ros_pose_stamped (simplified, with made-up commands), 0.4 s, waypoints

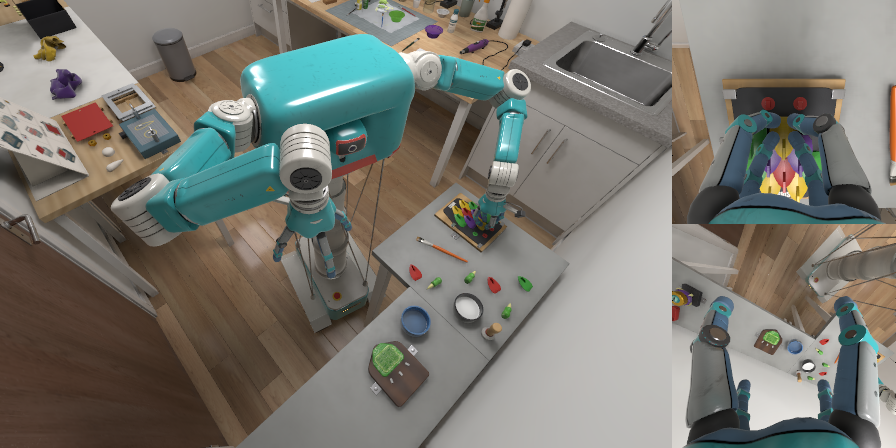R 411 -233 438, 0 0 -100, 0 100 0, 126, tips 0 -73 123, 72 0 123, 0 72 123, -72 0 123. L 395 399 47, 19 4 -98, 84 -52 14, 17, tips 0 14 123, 14 0 123, 0 -16 123, -16 0 123. Base. Camera 703 -340 965, -49 26 -83, 46 89 1
right_pose: {position: {x: 0.4106, y: -0.2327, z: 0.4382}, orientation: {x: 0.000, y: -1.000, z: 0.000, w: 0.001}}
right_gripper: {position: 0.1261}
right_thumb: {thumb_x: 0.0000, thumb_y: -0.0726, thumb_z: 0.1232}
right_index: {index_x: 0.0724, index_y: 0.0000, index_z: 0.1233}
right_middle: {middle_x: 0.0000, middle_y: 0.0724, middle_z: 0.1233}
right_ring: {ring_x: -0.0724, ring_y: 0.0000, ring_z: 0.1233}
left_pose: {position: {x: 0.3950, y: 0.3986, z: 0.0466}, orientation: {x: 0.866, y: 0.491, z: 0.091, w: 0.030}}
left_gripper: {position: 0.0173}
left_thumb: {thumb_x: 0.0000, thumb_y: 0.0143, thumb_z: 0.1230}
left_index: {index_x: 0.0142, index_y: 0.0000, index_z: 0.1231}
left_middle: {middle_x: 0.0000, middle_y: -0.0164, middle_z: 0.1229}
left_ring: {ring_x: -0.0159, ring_y: 0.0000, ring_z: 0.1232}
base: {forward: 0.0000, left: 0.0000, turn_left: 0.000}

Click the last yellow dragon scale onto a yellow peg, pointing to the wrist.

right_pose: {position: {x: 0.4105, y: -0.2326, z: 0.4382}, orientation: {x: 0.000, y: -1.000, z: 0.000, w: 0.000}}
left_pose: {position: {x: 0.4033, y: 0.4008, z: 0.0302}, orientation: {x: 0.866, y: 0.491, z: 0.090, w: 0.025}}
left_gripper: {position: 0.0192}
left_thumb: {thumb_x: 0.0000, thumb_y: 0.0165, thumb_z: 0.1229}
left_index: {index_x: 0.0162, index_y: 0.0000, index_z: 0.1234}
left_middle: {middle_x: 0.0000, middle_y: -0.0162, middle_z: 0.1232}
left_ring: {ring_x: -0.0164, ring_y: 0.0000, ring_z: 0.1230}
